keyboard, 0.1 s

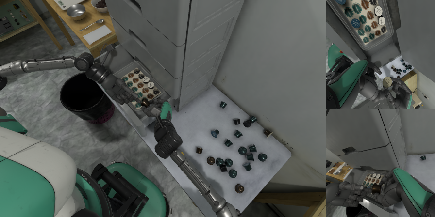R -73 606 306, -71 50 49, 65 20 74, 12, tips 15 28 124, 15 66 125, 7 45 62, -10 42 56, -22 42 51. L -118 604 335, 81 9 -58, -2 -98 -18, 32, tips 15 -14 124, 15 -79 126, 6 -43 74, -10 -40 66, -22 -39 59. Base. Camera 850, -2 90 43, 100 3 0

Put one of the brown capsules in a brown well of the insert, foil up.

R> x12 L> d3 s2 x5 thumb 0 -3 0 index 0 3 -1
